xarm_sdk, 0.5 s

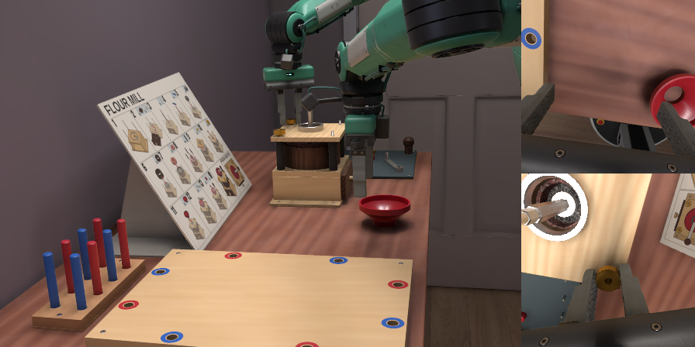R 631 -121 963, 0 0 -100, 93 36 0, 24. L 428 249 925, 0 0 -100, -1 -100 0, 110. Base. Camera 318 1379 1253, 24 -93 -26, -97 -24 -6
right.set_servo_cartesian([631.2, -121.2, 963.4, -179.9, -0.2, 111.2])
right.set_gripper_position(186)
left.set_servo_cartesian([427.9, 248.8, 925.3, 180.0, 0.2, -0.6])
left.set_gripper_position(850)
base.move(0.0, 0.0, 0.0)

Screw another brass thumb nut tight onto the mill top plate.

right.set_servo_cartesian([632.3, -121.7, 963.7, -179.8, 0.0, 68.8])
right.set_gripper_position(0)
left.set_servo_cartesian([428.1, 248.8, 925.2, 180.0, 0.2, -0.6])
base.move(0.1, 0.0, 0.0)
